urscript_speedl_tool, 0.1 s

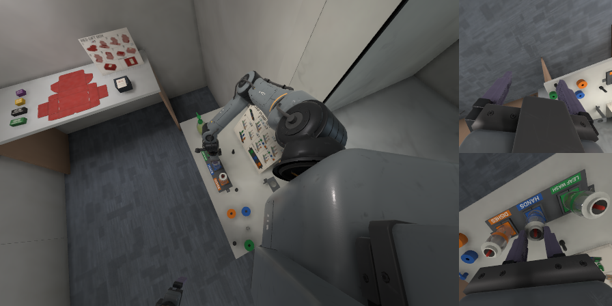R -93 917 364, 0 100 -1, -19 1 98, 34. L -193 757 -264, 0 100 0, 18 0 98, 94. Base. Head -80 66. Camera 1072, 0 91 41, 100 0 0

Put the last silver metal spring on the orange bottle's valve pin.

speedl(in_tool([-0.004, -0.002, -0.050, 0.00, 0.00, 0.00]), a=5) # right
rq_move(162) # right
speedl(in_tool([0.000, 0.000, 0.000, 0.00, 0.00, 0.00]), a=5) # left
rq_move(0) # left
set_base([0.000, 0.000, 0.00])
set_head([0.00, 0.00])
